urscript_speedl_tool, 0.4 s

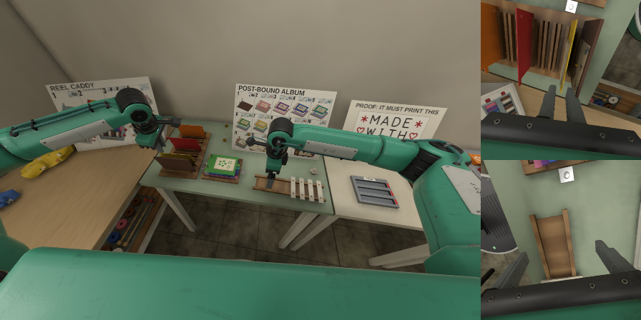R 118 523 367, 0 100 1, 18 -1 98, 110. L -303 442 431, -9 97 21, -11 20 -97, 17. Camera 1390, 0 77 64, 100 0 0

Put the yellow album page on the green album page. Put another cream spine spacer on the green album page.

speedl(in_tool([-0.210, -0.028, 0.019, -0.01, -0.01, 0.00]), a=5) # right
rq_move(0) # right
speedl(in_tool([0.003, 0.004, 0.003, 0.00, 0.00, 0.00]), a=5) # left
rq_move(216) # left
